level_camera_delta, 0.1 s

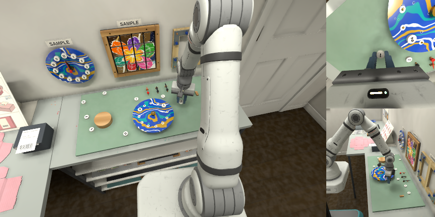R 99 673 555, 0 100 1, -98 0 18, 23. Base. Head -7 53. Camera 748, 0 80 60, 100 0 0

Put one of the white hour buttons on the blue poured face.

R449493501499474500478 B500500500 E500500
